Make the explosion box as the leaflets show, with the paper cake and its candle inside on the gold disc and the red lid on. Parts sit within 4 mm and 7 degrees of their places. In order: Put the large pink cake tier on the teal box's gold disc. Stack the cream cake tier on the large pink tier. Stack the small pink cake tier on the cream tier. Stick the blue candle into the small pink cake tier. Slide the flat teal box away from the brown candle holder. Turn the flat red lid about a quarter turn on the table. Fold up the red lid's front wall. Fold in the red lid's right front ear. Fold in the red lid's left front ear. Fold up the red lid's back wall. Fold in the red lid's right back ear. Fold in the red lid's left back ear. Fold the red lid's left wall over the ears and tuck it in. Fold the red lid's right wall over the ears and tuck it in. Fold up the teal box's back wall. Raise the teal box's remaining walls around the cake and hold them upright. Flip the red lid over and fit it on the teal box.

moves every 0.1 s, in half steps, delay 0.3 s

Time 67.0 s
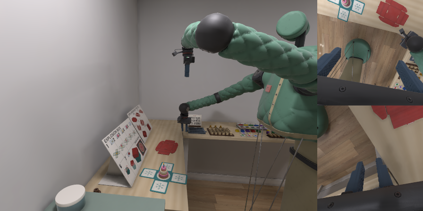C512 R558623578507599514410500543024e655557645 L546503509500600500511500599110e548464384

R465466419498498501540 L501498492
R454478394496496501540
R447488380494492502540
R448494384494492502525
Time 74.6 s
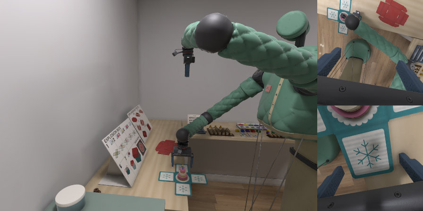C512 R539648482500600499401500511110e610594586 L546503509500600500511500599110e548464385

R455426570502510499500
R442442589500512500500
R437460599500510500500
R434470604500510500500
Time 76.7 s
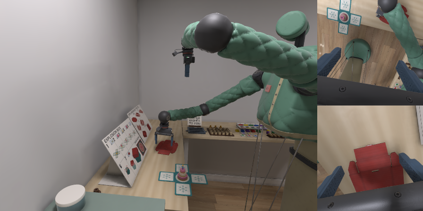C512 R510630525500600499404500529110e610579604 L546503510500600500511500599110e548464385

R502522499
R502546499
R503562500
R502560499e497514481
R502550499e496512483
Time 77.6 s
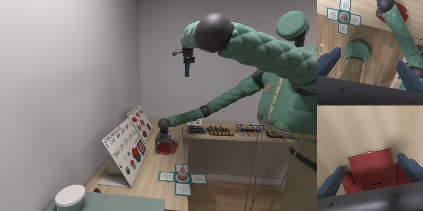C512 R510645525501600500404501529105e611582602 L546503510500600500511500599110e548464385

hold
hold
R502498499500498500497
hold
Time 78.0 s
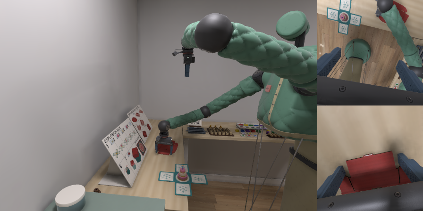C512 R511648525500600500404500529105e611584601 L546503510500600500511500599110e548464385

R502498499500500500497
hold
R502498499500500500497
hold
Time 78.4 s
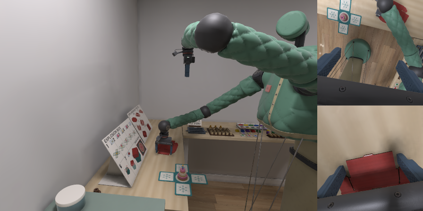C512 R511648525500600500404500528102e612584601 L546503510500600500511500599110e548464385

R500498497500500500497
hold
R503498497500500500497
R503498497
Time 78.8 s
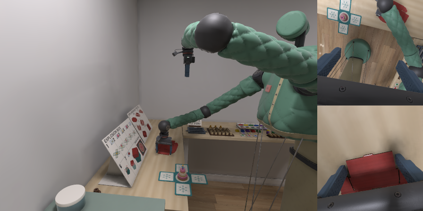C512 R511648525500600500404500528093e612584601 L546503510500600500511500599110e548464385

R503498497500500500497
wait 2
R502494499
R497494497500508500500
R489494496500520500500
R485496492502536499500
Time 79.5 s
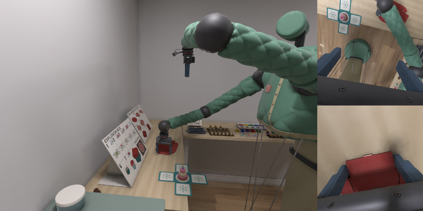C512 R511648525500600500404500528090e612584601 L546503510500600500511500599110e548464385

R487496488502552499500
R493496485500562500500
R497496487501564502500
R503498492501564502500
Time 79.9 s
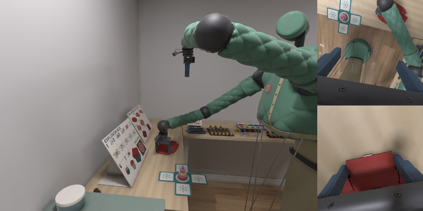C512 R508648525500600500409500541090e611585599 L546503510500600500511500599110e548464385

R509498495500564500500
R517496498500566500500
R523496502500564500500
R529498507501564502500
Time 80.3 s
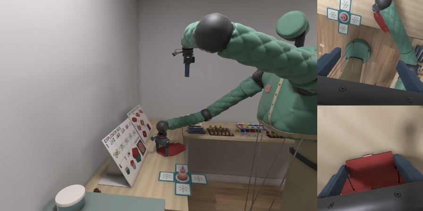C512 R507648523500600500435500576090e612590594 L546503509500600500511500599110e548464385

R533498511501564502500e526524494
R531498515500558500500
R523496517500546500500
R516498513502530499500
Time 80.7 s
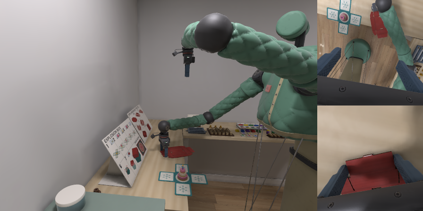C512 R511648523500600500476500597090e618596592 L546503510500600500511500599110e548464385

hold
hold
R502498499500500500500
hold
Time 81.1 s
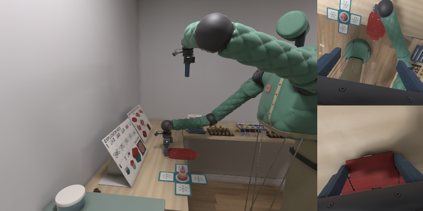C512 R516648527500600500510500599090e624600593 L546503510500600500511500599110e548464385

R502496499500500500516 L508508501505498496460
L516526507511496488460
L531546515523490475460
L550558531536482456460
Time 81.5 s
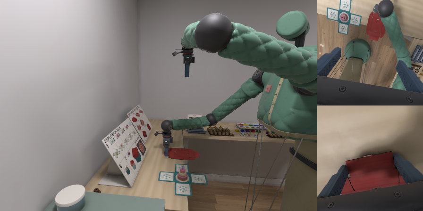C512 R516648527501600500512500599090e624600593 L546503509500600500511500599110e548464385

L562558536544478444460
L565556536546474437460
L561548532545470433460e502668453
R504496499 L555538527541468431476e514666451
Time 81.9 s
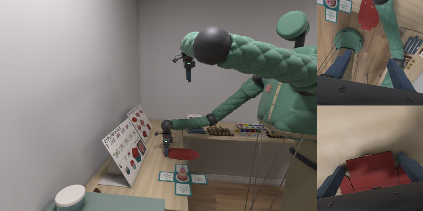C512 R516648527501600500512500599106e624600593 L552511514517597515503484599064e545478381

L545530522540464429500e525666449
L534524515535462428500
R502476499 L518516508534460426500
R500438497 L504512505530458424500
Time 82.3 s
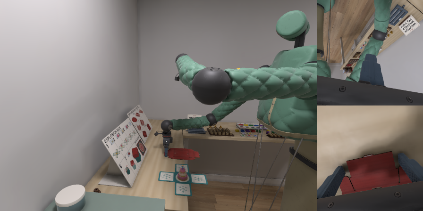C512 R516648527501600500511500599106e624600593 L563521521550572549471461587000e545509371

R507420496494484502500 L487512500527456424500
R523428496481452506500 L475512495524454424500e569632457
R540452500474428509500 L461514491521452426500
R549468502469420513500 L450518488520452428500
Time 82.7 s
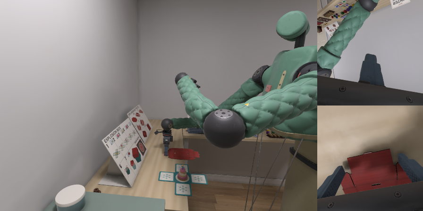C512 R516643527501600500511500599106e623599594 L567526523558529576431469565000e554540360

R555484500470420518500 L439522484518450432500
R557490502470420520500 L426532479517446433500
R555492500471424525500 L420538474513444439500
R555496500472426529500 L420548468512444443500
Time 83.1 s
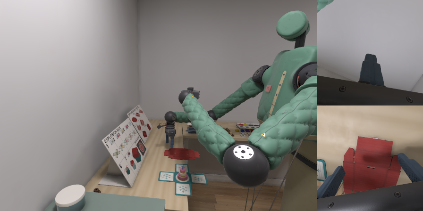C512 R523632526498599484469514594106e629595605 L560529522535491593407504535000e567562351

R554500499472426535500 L419558461509444445500
R552504500473428539500 L424568454505444448500
R541508499476438536500 L430572449505446448500
R527514498482452531500 L433576444508448448500
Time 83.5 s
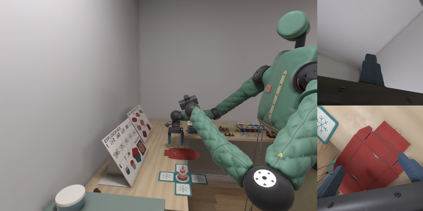C512 R534631527496593463423520560106e641592616 L544537517490476597410544502000e580576344

R516514497488470520500 L441584440511450446500
R507508496495486510500 L448590439511452446500
L459598443513456444500
L470602449510462444500
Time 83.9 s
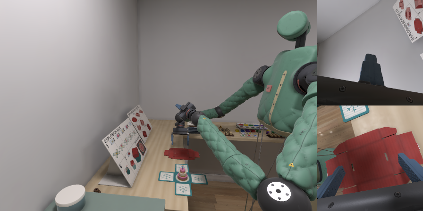C512 R542633527494584445402504518106e653590623 L529552507448483584437574475000e588583341

L484610456507466441500
L494616463504470436500
L507620471502476435500
L515616477502482435500
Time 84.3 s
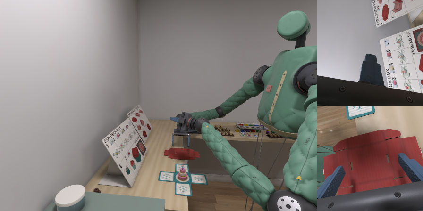C512 R543634527494582443401501512106e654590623 L520573496423504563479593469000e598594343

L527614482501484433500
L539612487500486429500
L552604493503490426500
L557594496504492428500
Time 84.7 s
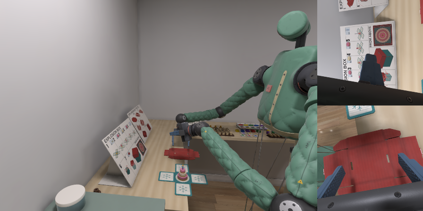C512 R543634527494582443401501512106e654590623 L520597490422538550527592472000e601598344

L567584501507492425500
L576574509509494421500
L582556516513494420500
L583540523519494421500
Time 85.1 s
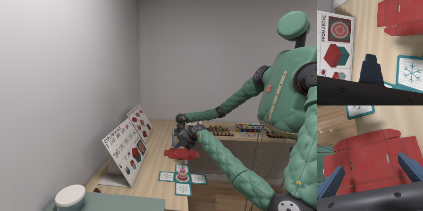C512 R543634527494582443401501512106e654590623 L529619488446571545570567477000e602600346

L570530524519494433500
L545534519513496454500
L523530512508498475500
L511518504
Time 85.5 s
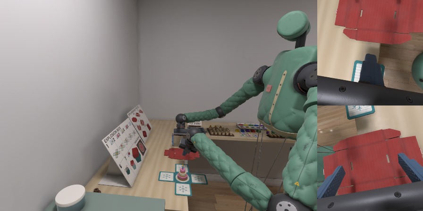C512 R543634527494582443401501512106e654590623 L545632492489585551597521486000e604603350

hold
L500496497500500500500
hold
hold
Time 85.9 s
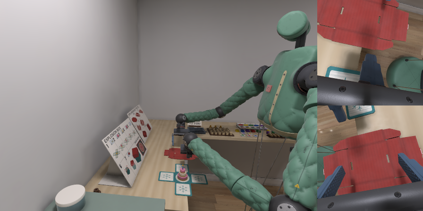C512 R543634527494582443401501512106e654590623 L551638495507582557599500488000e607606353

L502498499
hold
L504496499
hold
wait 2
